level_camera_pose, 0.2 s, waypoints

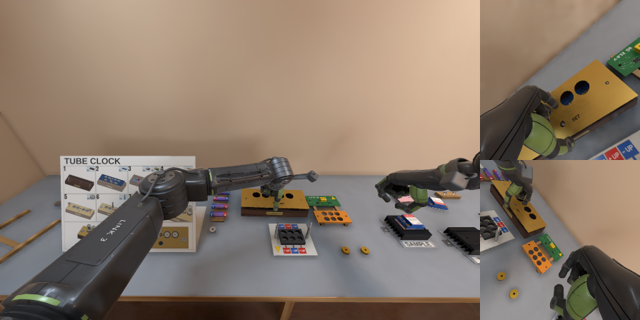R 419 357 344, 0 100 -1, -35 1 93, 4, tips 17 33 106, 18 61 108, 7 44 74, -10 40 66, -22 39 59. L 128 479 479, 1 100 -9, -3 -9 -100, 31, tips 16 -16 125, 15 -81 125, 7 -44 65, -10 -42 57, -22 -41 52. Base. Camera 1332, 0 52 85, 100 0 0
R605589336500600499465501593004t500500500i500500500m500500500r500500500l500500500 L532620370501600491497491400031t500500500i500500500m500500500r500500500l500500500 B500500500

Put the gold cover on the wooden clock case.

Rm500500499r500499499 L532621370501600491497491400016t500493499i501506499r500501500l501500501
